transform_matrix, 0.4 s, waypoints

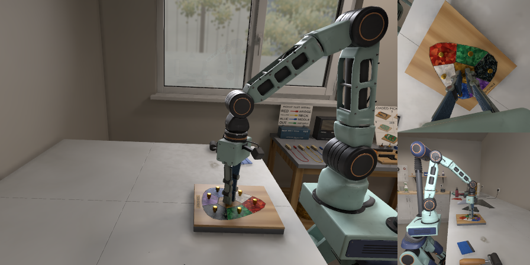R 382 31 45, 1 1 -100, 60 80 1, 13. Base. Camera 502 670 450, -3 -95 -31, -100 1 4
matrix: -0.799 0.601 0.006 0.382 0.601 0.799 0.006 0.031 -0.001 0.008 -1.000 0.045; gripper: 0.013
base: 0.000 0.000 0.000

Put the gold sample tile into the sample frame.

matrix: -0.798 0.602 0.007 0.382 0.602 0.798 0.010 0.031 0.000 0.012 -1.000 0.049; gripper: 0.030
